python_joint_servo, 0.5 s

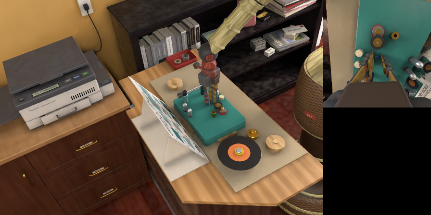R joints 30 23 32 84 0 41 -127, 553 -306 81, 0 0 -100, 99 11 0, 24. Torso joints 269. Camera 1277 581 1207, -33 -63 -71, -81 57 -13
arm.servo_j([0.532, 0.400, 0.551, 1.462, 0.001, 0.721, -2.218])
arm.gripper.move(0.024)
torso.move(0.269)

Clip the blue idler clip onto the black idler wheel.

arm.servo_j([0.535, 0.396, 0.554, 1.466, 0.008, 0.713, -2.226])
arm.gripper.move(0.000)
